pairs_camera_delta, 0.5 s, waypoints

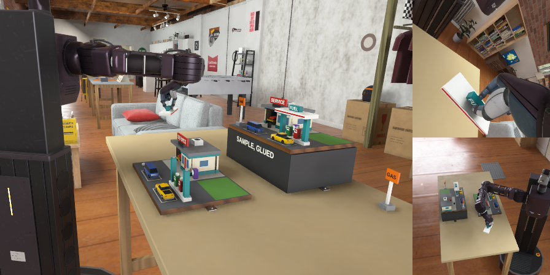R -156 -128 1230, 0 87 49, -99 -5 9, 3, tips 13 28 104, 13 50 105, 6 38 53, -9 36 47, -18 35 43. Base. Camera 1187, 3 -97 -25

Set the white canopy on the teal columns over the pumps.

position x=-134 y=-2 z=-5 rotation rx=+0.9 ry=-32.6 rz=-8.0 grip=-3 thumb thumb_x=+1 thumb_y=+11 thumb_z=-3 index index_x=+2 index_y=-11 index_z=-4 middle middle_x=+0 middle_y=+0 middle_z=+0 ring ring_x=+0 ring_y=+0 ring_z=+0 little little_x=+1 little_y=-1 little_z=+1 | base forward=+0 left=+0 turn_left=+0.0
